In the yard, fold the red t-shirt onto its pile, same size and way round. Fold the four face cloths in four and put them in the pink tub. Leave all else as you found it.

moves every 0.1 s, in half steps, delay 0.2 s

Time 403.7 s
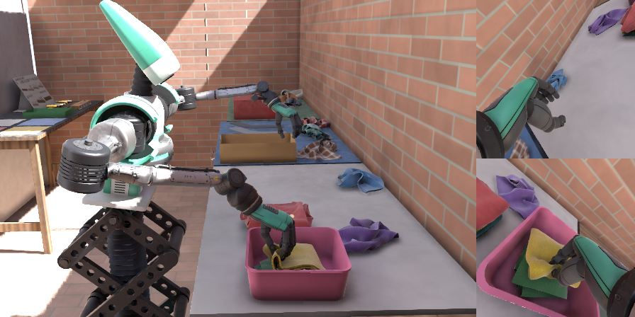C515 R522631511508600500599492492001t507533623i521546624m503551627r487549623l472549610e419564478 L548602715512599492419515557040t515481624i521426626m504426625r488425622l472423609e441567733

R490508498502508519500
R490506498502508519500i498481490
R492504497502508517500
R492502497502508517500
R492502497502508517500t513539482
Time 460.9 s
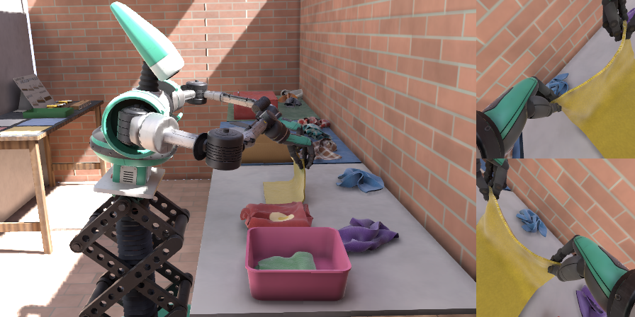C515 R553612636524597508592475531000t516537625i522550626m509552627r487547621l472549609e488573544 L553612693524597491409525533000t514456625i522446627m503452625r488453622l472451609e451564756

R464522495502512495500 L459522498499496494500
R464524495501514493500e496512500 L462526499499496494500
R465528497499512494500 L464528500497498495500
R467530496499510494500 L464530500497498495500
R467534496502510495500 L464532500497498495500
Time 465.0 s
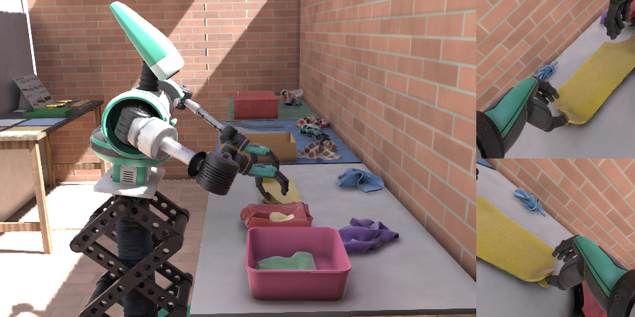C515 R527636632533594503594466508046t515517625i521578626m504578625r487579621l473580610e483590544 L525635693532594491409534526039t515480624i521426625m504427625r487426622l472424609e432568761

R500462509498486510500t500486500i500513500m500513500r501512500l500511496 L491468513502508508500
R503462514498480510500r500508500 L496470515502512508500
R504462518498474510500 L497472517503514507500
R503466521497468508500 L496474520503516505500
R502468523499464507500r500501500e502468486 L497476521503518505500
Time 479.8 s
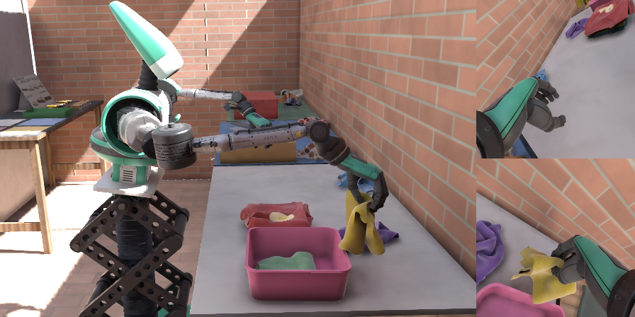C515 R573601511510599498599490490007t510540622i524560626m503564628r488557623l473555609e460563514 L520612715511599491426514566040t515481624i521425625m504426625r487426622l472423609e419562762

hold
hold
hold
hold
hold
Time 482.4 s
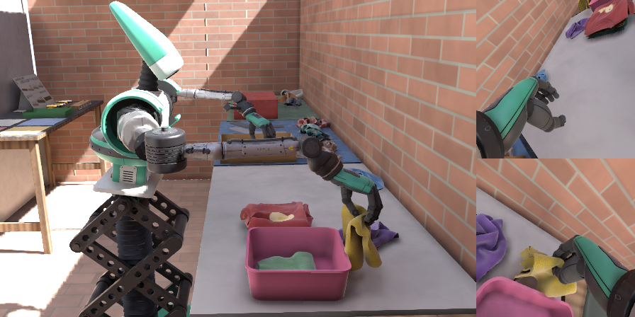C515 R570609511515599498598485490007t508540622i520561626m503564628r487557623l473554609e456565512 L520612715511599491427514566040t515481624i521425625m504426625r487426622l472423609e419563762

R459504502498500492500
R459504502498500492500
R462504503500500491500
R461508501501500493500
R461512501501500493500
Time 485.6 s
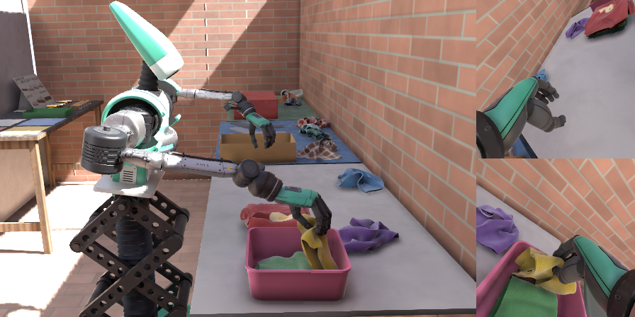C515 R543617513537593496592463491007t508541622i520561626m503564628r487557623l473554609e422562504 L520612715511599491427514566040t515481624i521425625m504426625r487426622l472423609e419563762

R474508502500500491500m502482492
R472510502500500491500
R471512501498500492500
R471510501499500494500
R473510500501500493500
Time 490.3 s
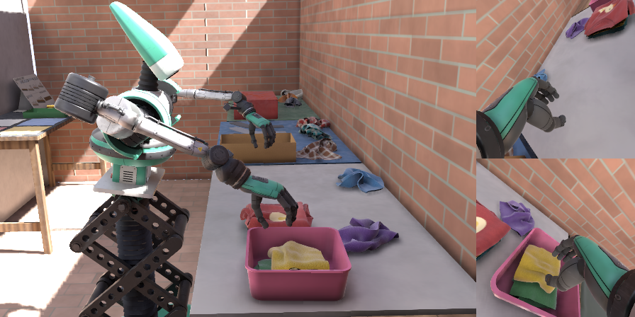C515 R521611516522598498598478498042t515518624i521575625m504575625r487576622l473578609e411533512 L520612715511599491426514566040t515481624i521425625m504426625r487426622l472423609e419563762

R535476521501492502500
R528482517500494500500
R522488514500496500500
R512492507
hold
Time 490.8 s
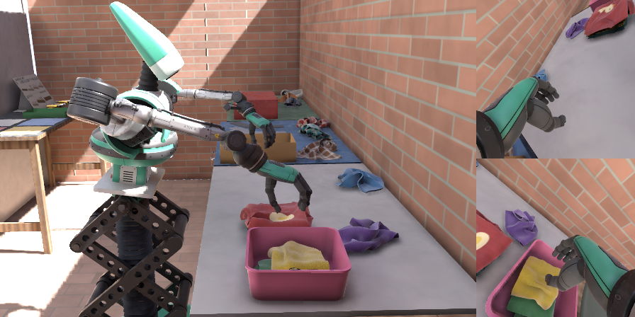C515 R529604522518598500598482504042t515518624i521575625m504575625r487576622l473578609e417536510 L520612715511599491427514566040t515481624i521425625m504426625r487426622l472423609e419563762

hold
hold
R511500508500498500500t500494500i500506500m500506500r500506500l500506500
R522502518501494502500t500490500i500510500m500510500r500510500l500510500
R535504527500490504500
R543504533500488504500
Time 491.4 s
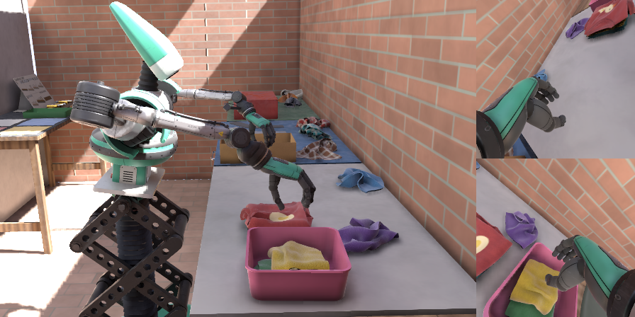C515 R531603523517598501598483506044t515517624i521576625m504576625r487577622l473579609e419538509 L520612715511599491427514566040t515481624i521425625m504426625r487426622l472423609e419563762

R545508534499488503500
R547510533499488503500
R545510529499490503500
R544512527499490503500
R544514530499490503500
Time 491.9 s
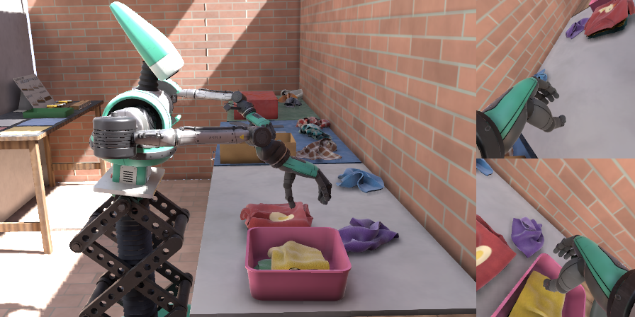C515 R542605532513599502598486516062t515508624i521585625m504585625r487586622l473588609e430559505 L520612715511599491427514566040t515481624i521425625m504426625r487426622l472423609e419563762

R543516534498490505500
R545520534497490504500
R547522533499490503500
R546530531499490503500
R546532531499490503500
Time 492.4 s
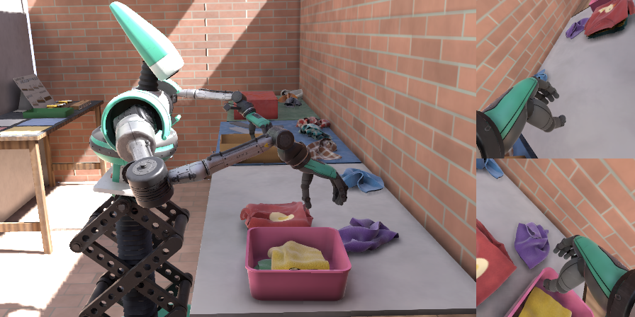C515 R553609540509600502596490525062t515508624i521585625m504585625r487586622l473588609e447585512 L520612715511599491427514566040t515481624i521425625m504426625r487426622l472423609e419563762

R544538530498490501500
R540540527498490501500
R533544522498492501500
R526546516499494503500
R516548510499496503500
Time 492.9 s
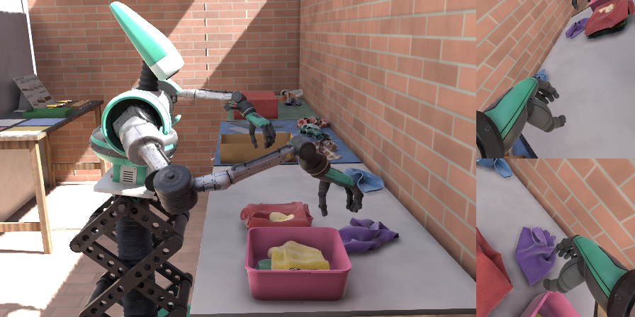C515 R565619547506600502594493534062t515508624i521585625m504585625r487586622l473588609e460592521 L520612715511599491426514566040t515481624i521425625m504426625r487426622l472423609e419563762

R509548505
R505550502498498501500
R503554501
R502552504500498500500
R501548502500498500500
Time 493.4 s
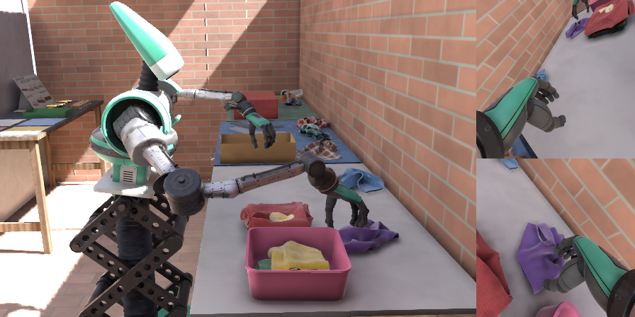C515 R569631550504600501593496538062t515508624i521585625m504585625r487586622l473588609e464596526 L520612715511599491427514566040t515481624i521425625m504426625r487426622l472423609e419563762

R500538500
R500528500
R500514500
R500506500
hold
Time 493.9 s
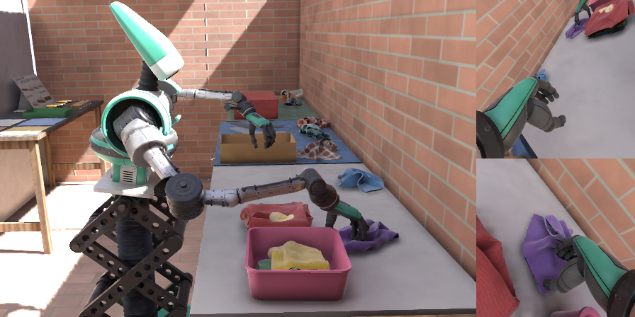C515 R569642550504600501592496539062t515508624i521585625m504585625r487586622l473588609e463600528 L520612715511599491427514566040t515481624i521425625m504426625r487426622l472423609e419563762

hold
R500504500t500505500i500497500m500497500r500497500l500497500
R500506500t500507500i500495500m500495500r500495500l500495500
Ri500495500m500495500r500495500
Ri500495500m500495500r500495500l499496500
Rt500505500i500495500m500495500r500495500l499496500
Ri500495500m500495500r500495500l500496500
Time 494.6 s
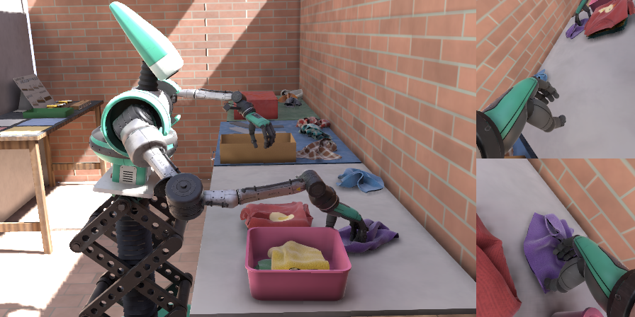C515 R569643550503600501592496539055t515511624i521581625m504581625r487581622l473583609e464600528 L520612715511599491427514566040t515481624i521425625m504426625r487426622l472423609e419563762

Rt500505500i500495500m500495500r500495500l500495500
Rt501505500i500495500m500495500r500495500l500495500
Rt501505500i500495500m500495500r500495500l500495500
Rt501505500i500495500m500495500r500495500l500495500
Rt501505500i500495500m500495500r500495500l500495500
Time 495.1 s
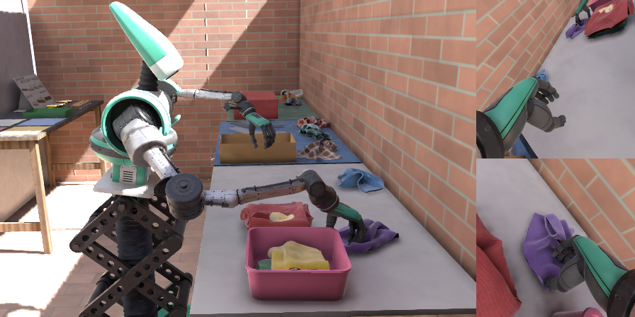C515 R569643550503600501592497539044t514514624i521573625m504573625r487574622l473576609e464600528 L520612715511599491427514566040t515481624i521425625m504426625r487426622l472423609e419563762

Rt500505500i500495500m500495500r500495500l500495500
Rt500506500i500495500m500495500r500495500l500495500
Ri500495500m500495500r500495500l500495500
Rt501506500i500495500m500495500r500495500l500495500
Rt501506500i500495500m500495500r500495500l500495500
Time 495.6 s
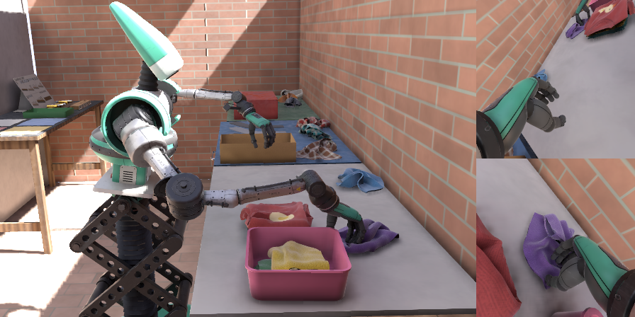C515 R569643550503600501592496539033t514518624i521566625m504566625r488566622l473569609e464600528 L520612715511599491427514566040t515481624i521425625m504426625r487426622l472423609e419563762

Rt501506500i500495500m500495500r500495500l500495500
Rt500506500i500495500m500495500r500494500l500495500
Rt500507500i500495500m500495500r500494500l500495500
Rt500507500i500494500m500494500r500494500l500495500
Rt500507500i500494500m500494500r500494500l500495500
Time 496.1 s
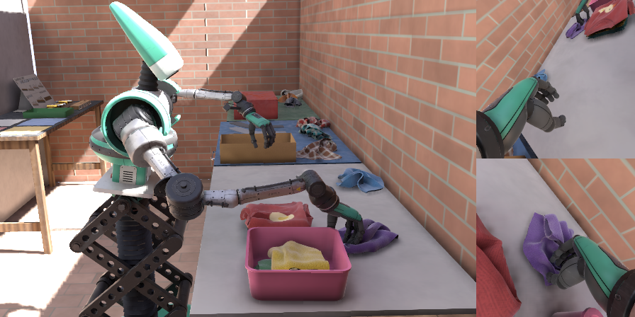C515 R570643550503600501592496539020t515523625i521558626m504559626r487558622l473561609e464600528 L520612715511599491427514566040t515481624i521425625m504426625r487426622l472423609e419563762

Rt501508499i500494499m500494499r500494500l500495500
R499506498t501508499i500494498m500493499r500494499l500494500
Rt500508499m500494499l500494500
Rt501510498m500498499
Rt502524492i499489496m501494496
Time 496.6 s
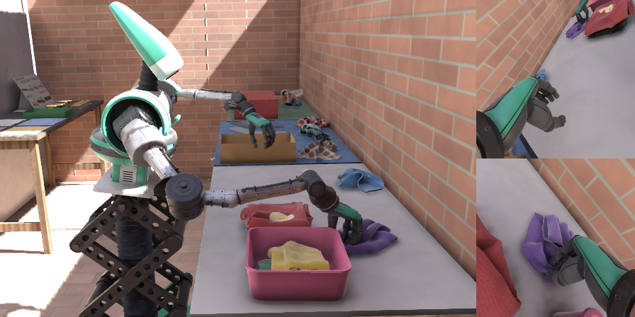C515 R570643550504600501592496539006t515530625i521550625m504551626r487549622l472553610e463600528 L520612715511599491427514566040t515481624i521425625m504426625r487426622l472423609e419563762

Rt505537484i498482492m501490494
Rt505539481i497480490m501488494
Rt505539481i497480490m502487494
hold
Rt506539481i497479489
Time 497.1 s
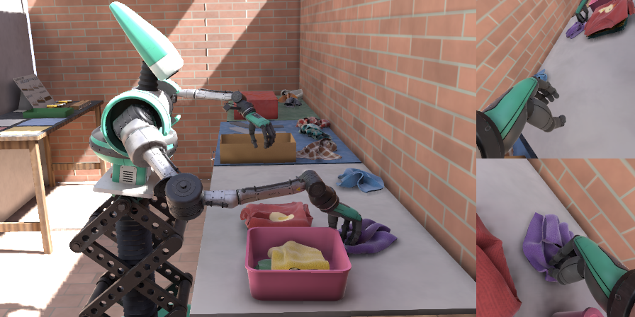C515 R569643550504600501592496539000t514533624i521548625m502550625r487547621l473549609e463600528 L520612715511599491427514566040t515481624i521425625m504426625r487426622l472423609e419563762

Rt506540480m504488494
R499504498
R500494500
R501484502t505540480m504488493
R503470501
R504460503501500497500
R505454506t505540480
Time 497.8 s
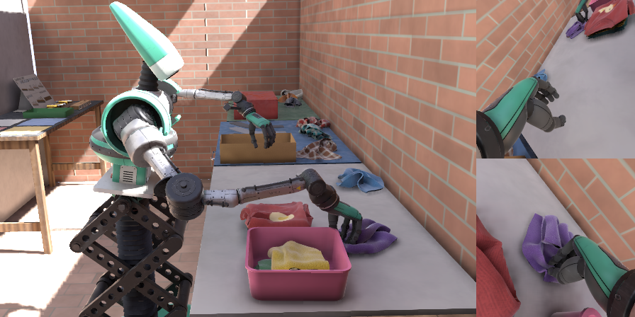C515 R570642550504600501592496539000t515534625i522548625m502549626r487547621l473548609e464600528 L520612715511599491427514566040t515481624i521425625m504426625r487426622l472423609e419563762

R506454508501500497500
R509454509501500497500
R509454509503500496500i496479489
R509454514503500496500
R511456513
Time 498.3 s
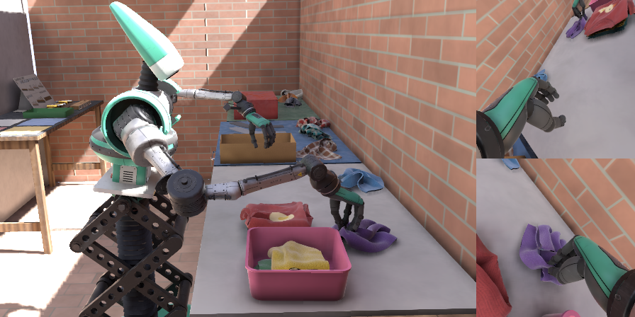C515 R571631552506600502592494539000t515534625i522548625m502549626r487547621l473548609e465597527 L520612715511599491427514566040t515481624i521425625m504426625r487426622l472423609e419563762

R511456514501500497500
R512458516500500496500
R512462516502500495500
R511466514
R510474511501500497500
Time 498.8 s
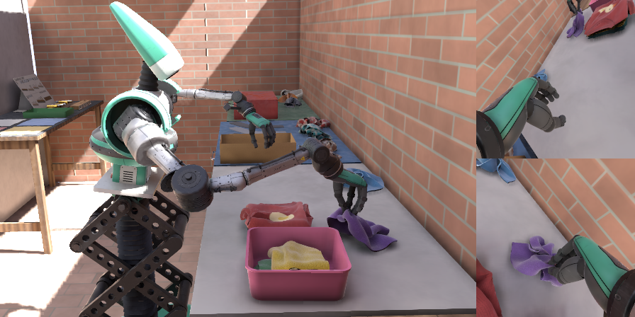C515 R574619556509600503592491539000t515535625i522548625m502549626r487547621l473548609e469594529 L520612715511599491426514566040t515481624i521425625m504426625r487426622l472423609e419563762

R507480510501500497500
hold
R501496502
hold
hold
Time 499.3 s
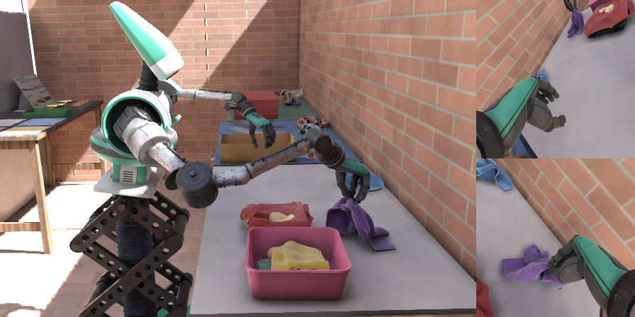C515 R577613558511599504591488539000t515535625i522548625m502549626r487547621l473548609e471593530 L520612715511599491427514566040t515481624i521425625m504426625r487426622l472423609e419563762

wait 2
R504482500 L500496500498498501500
R508464503501500497500 L503492501497496504500
R512446507502500495500 L505490502495494504500
R514440511 L507488501495492504500
R515432513502500495500 L507486501494492505500
R512430516502500495500 L509486500492492506500
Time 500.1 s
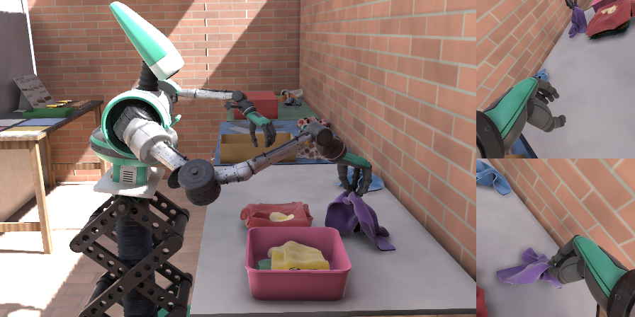C515 R578607559513599505591486538000t515535625i522548625m502549626r487547621l473548609e473591531 L520611715509599489425514564040t515481624i521425625m504426625r487426622l472423609e419563762

R510430522502502495500 L510486502492490506500
R510432524502502495500 L510486502492490506500
R508436525502502495500e518472509 L510486502490490507500
R506440526502500495500 L512486501489490505500
R504444527502500495500 L512486501489490505500
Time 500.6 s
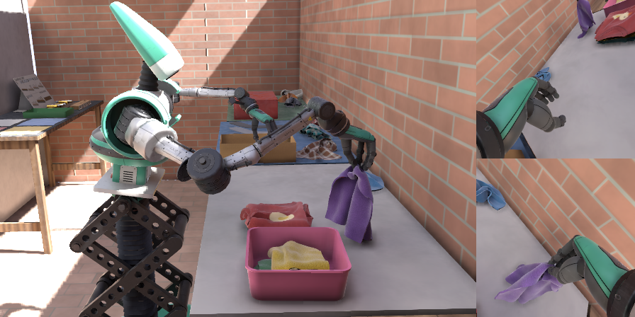C515 R582590564517598507591481537000t515535624i522549625m502549626r487547621l473548609e479585534 L523608715505598483419514557040t515481624i521425625m504426625r487426622l472423609e421563762

R501446529502502495500 L512486501490490507500
R498446532502502495500 L512488501488492508500
R496446538504502494500 L512488501487490506500
R494448543504502494500 L513488500486490507500
R492446548502502495500 L515488499485490510500
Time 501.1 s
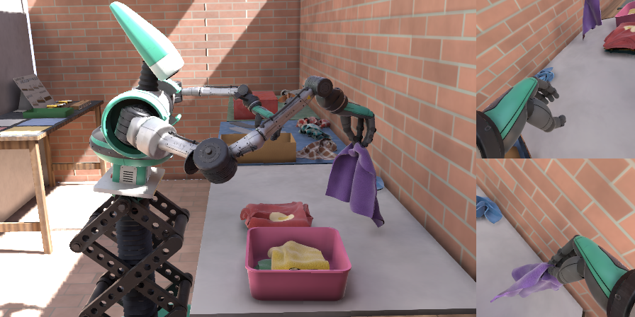C515 R583575571522597508590477536000t515535624i522549625m502549626r487547621l473548609e483579537 L525604715500596473414514548040t515481624i521425625m504426625r487426622l472423609e424563762

R490448554502502495500 L515488499485490510500
R490450556502504495500 L517488498484488508500
R487454560504504494500 L517488498482488509500
R486456562504504494500 L517488498482490509500
R486462562502502495500 L517490498484490508500
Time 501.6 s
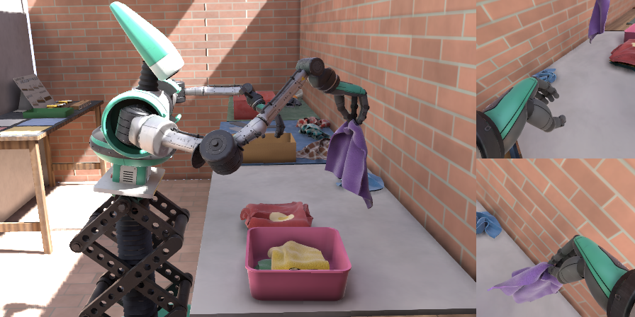C515 R581562584527596510590471533000t515535624i522549625m502549626r487547621l473548609e487574542 L529601714496592460408513538040t515481624i521425625m504426625r487426622l472423609e427563761

R487466564500502496500 L517490498484490508500
R486474562500504496500 L516490497484492508500
R483478562503504496500 L516490497483494506500
R482486560503504496500 L516492497483494506500
R480488559501504497500e508490521 L515492495485494505500
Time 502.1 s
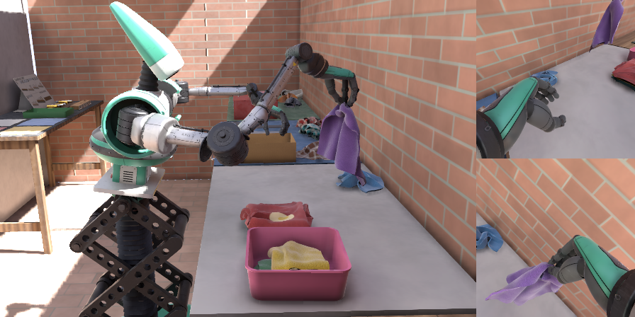C515 R578552600532594510589467530000t515535624i522549625m502549626r487547621l473548609e491571549 L534598713493584446405511528040t515481624i521425625m504426625r487426622l472423609e431563761

R478490560499504498500 L515492495485494505500
R475490559501504497500 L515492495485494505500
R472492561501504497500 L515494495485494505500
R470492561501504497500 L515494495485494505500
R468492562500504500500 L515494495486494503500
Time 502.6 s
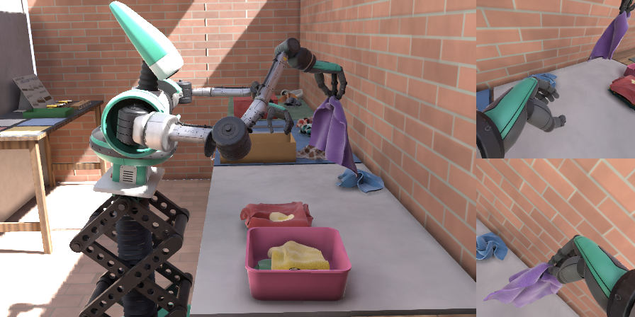C515 R573549616534593510590464526000t515535624i522549625m502549626r487547621l473548609e493569556 L538596712492575434403509522040t515481624i521425625m504426625r487426622l472423609e435564761

R466494563500504500500 L514494493486496503500
R464494562501506497500 L514492493487496504500
R464496562 L514494493487496504500
R464496558500504500500e507484532 L513494494486498503500
R467498552500504500500e504476522 L511496495487498502500
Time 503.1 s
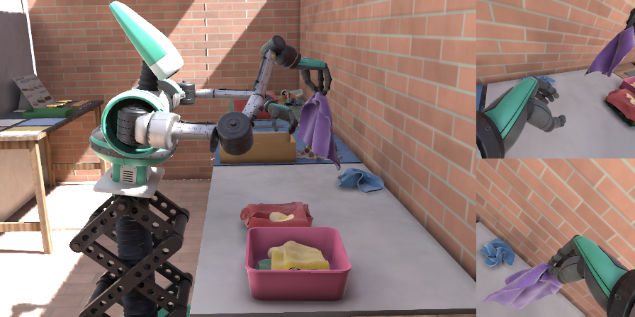C515 R564548632536593509590463522000t515536624i522549625m502549626r487547621l473548609e496567564 L542594710493565425402508517040t515481624i521425625m504426625r487426622l472423609e438564760

R475498539500504500500e502472513 L508498494492498502500
R480496528e501478511 L506498495495498503500
R489498514 L503498496496500502500
hold
R500500500
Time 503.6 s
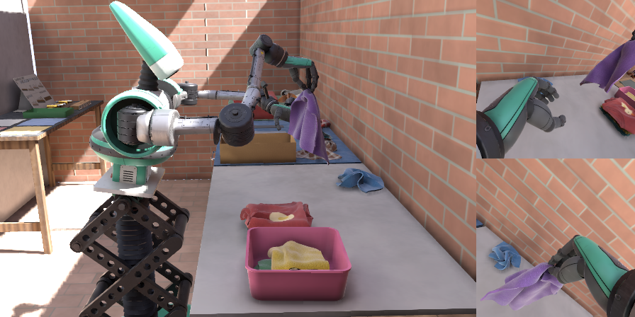C515 R557547644537593507591462519000t515536624i522549625m502549626r487547621l473548609e497562570 L545593708493558419401507514040t515481624i521425625m504426625r487426622l472423609e441565759

hold
hold
hold
hold
hold
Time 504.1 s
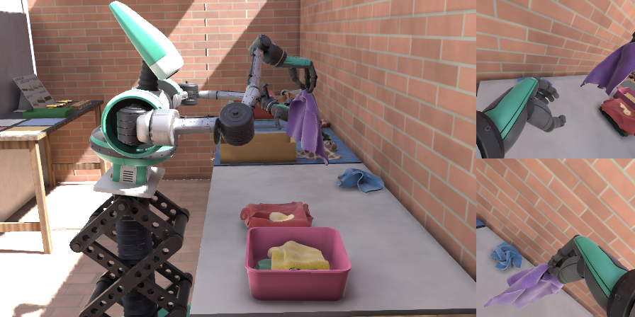C515 R557547645537593508591462519000t515536624i522549625m502549626r487547621l473548609e497562570 L545593708492557418401507514040t515481624i521425625m504426625r487426622l472423609e441565759

hold
hold
hold
hold
hold
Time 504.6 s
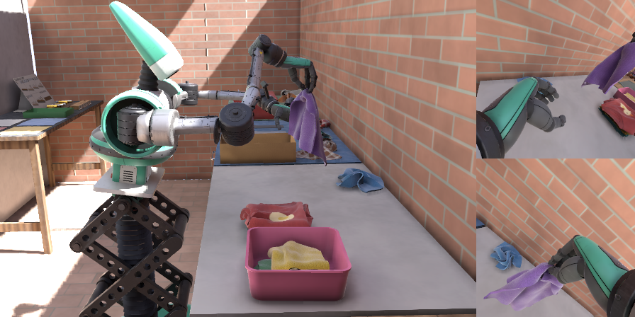C515 R557547645537593508591462520000t515536624i522549625m502549626r487547621l473548609e497562570 L545593708492557418401507514040t515481624i521425625m504426625r487426622l472423609e441565759

hold
hold
hold
hold
hold
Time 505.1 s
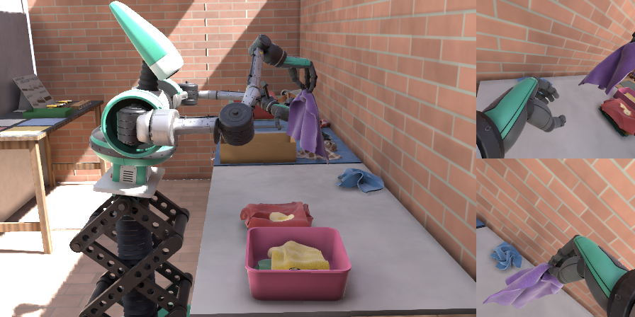C515 R557547645537593508591462520000t515536624i522549625m502549626r487547621l473548609e497562570 L545593708492557418401507514040t515481624i521425625m504426625r487426622l472423609e441565759

hold
hold
hold
hold
hold
